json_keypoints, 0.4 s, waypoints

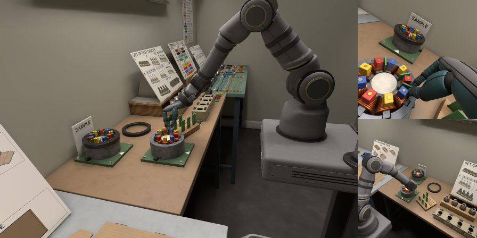R 525 -2 908, 5 32 -95, 100 0 6, 0, tips 12 33 105, 14 46 106, 6 37 52. Base. Camera 222 745 1274, 30 -87 -38, -95 -31 -5
{"arm": {"points": [518.4, -40.0, 1021.2, 514.7, -1.6, 907.2, 534.7, -1.5, 908.3], "thumb": [12.3, 32.9, 104.8], "index": [13.8, 46.1, 106.3], "middle": [5.7, 37.4, 52.5]}, "base": [0.0, 0.0, 0.000]}

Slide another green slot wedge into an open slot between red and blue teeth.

{"arm": {"points": [519.5, -46.4, 1037.8, 513.0, -8.0, 923.6, 538.8, -7.9, 925.1], "thumb": [12.4, 24.0, 103.9], "index": [12.9, 55.1, 105.1], "middle": [5.7, 36.4, 56.5]}, "base": [0.3, 0.1, 0.000]}
